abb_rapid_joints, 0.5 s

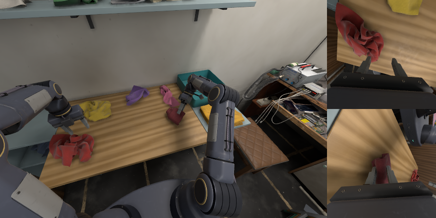R joints 19 57 6 50 4 103 -49, 519 -270 830, -44 55 -71, -45 55 70, 28. L joints -34 24 -46 90 -2 69 6, 467 276 940, 0 0 -100, 25 -97 0, 60. Torso joints 409. Base. Camera 50 -23 1422, 65 -19 -73, -28 -96 0
T_ROB_R: MoveAbsJ [19.1,56.8,5.5,50.4,3.9,102.8,-49.1], vmax, fine, tool0;
T_ROB_R: g_MoveTo 28.2;
T_ROB_L: MoveAbsJ [-33.9,24.5,-46.4,90.0,-2.4,69.2,5.7], vmax, fine, tool0;
T_ROB_L: g_MoveTo 60.4;
Set_torso [408.7];
Set_base [0.0,0.0,0.0];

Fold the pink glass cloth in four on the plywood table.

T_ROB_R: MoveAbsJ [18.3,55.9,4.9,44.4,2.7,107.1,-48.2], vmax, fine, tool0;
T_ROB_R: g_MoveTo 36.2;
T_ROB_L: MoveAbsJ [-33.9,24.4,-46.4,90.1,-2.4,69.1,5.7], vmax, fine, tool0;
Set_base [0.1,-0.1,0.0];
